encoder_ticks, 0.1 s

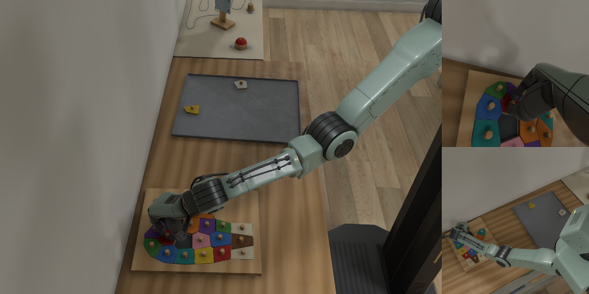R joints -31 44 46 -35 -72 66, 758 283 36, 2 -1 -100, 86 -50 2, 3, tips 19 40 149, 21 72 150, 8 53 86, -13 49 76. Torso joints 706. Base. Camera 586 976 1046, 3 -72 -70, -100 -5 1
1699,2543,2574,1654,1226,2804,3,19,40,149,21,72,150,8,53,86,-13,49,76,706,0,0,2048

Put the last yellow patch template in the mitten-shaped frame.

1699,2543,2574,1654,1226,2804,6,19,38,149,20,74,150,8,53,88,-13,49,78,706,0,0,2048
